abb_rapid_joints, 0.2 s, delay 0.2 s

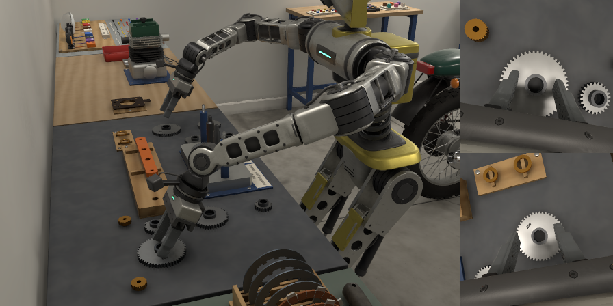R joints 81 70 -89 108 -116 60 45, 510 -328 72, 50 1 -86, 1 -100 -1, 51. L joints 94 47 -118 72 -97 41 34, 625 345 26, 50 1 -87, 2 -100 0, 51. Torso joints 373. Base. Camera 710 1248 648, -23 -88 -42, -97 26 -1
T_ROB_R: MoveAbsJ [80.7,69.7,-89.1,108.3,-116.2,60.4,44.8], vmax, fine, tool0;
T_ROB_R: g_MoveTo 51.0;
T_ROB_L: MoveAbsJ [94.1,47.0,-117.5,72.3,-96.9,41.3,34.3], vmax, fine, tool0;
T_ROB_L: g_MoveTo 50.8;
Set_torso [372.9];
Set_base [0.0,0.0,0.0];

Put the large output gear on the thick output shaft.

T_ROB_L: MoveAbsJ [94.2,47.0,-117.5,72.5,-97.1,41.3,34.5], vmax, fine, tool0;
T_ROB_L: g_MoveTo 20.7;
